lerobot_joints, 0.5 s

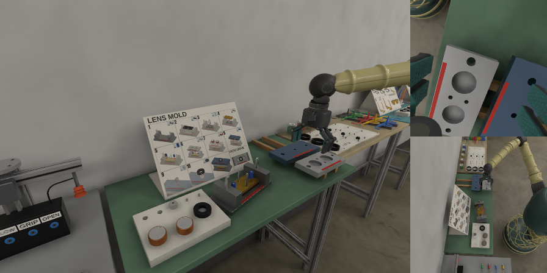R joints 149 59 38 119 -65 -79 -43, 605 -340 128, 1 1 -100, 100 -4 1, 112. Torso joints 507. Camera 264 410 475, 75 -54 -38, -59 -81 -2
{"j1.pos": 149.3, "j2.pos": 58.7, "j3.pos": 37.9, "j4.pos": 119.1, "j5.pos": -64.9, "j6.pos": -79.1, "j7.pos": -42.9, "grip.pos": 100, "t1.pos": 506.9}

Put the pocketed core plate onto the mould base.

{"j1.pos": 152.4, "j2.pos": 67.7, "j3.pos": 32.9, "j4.pos": 120.4, "j5.pos": -71.3, "j6.pos": -82.4, "j7.pos": -45.0, "grip.pos": 100, "t1.pos": 507.5}
